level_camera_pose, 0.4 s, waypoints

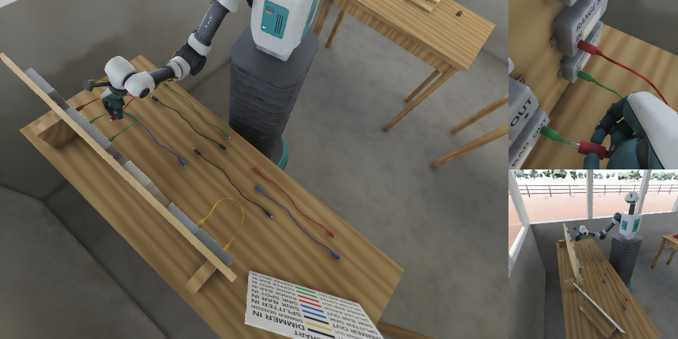R -442 839 534, 3 87 -50, -77 34 54, 2, tips 17 34 106, 18 58 108, 6 45 63, -10 42 56, -22 42 51. Base. Camera 1009, 10 92 38, 99 -11 0
R389710383503587450423534554002t500500500i500500500m500500500r500500500l500500500 B500500500

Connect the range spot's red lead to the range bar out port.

R387710381498587450429534561000t500505498i501494497m500499500l501499501
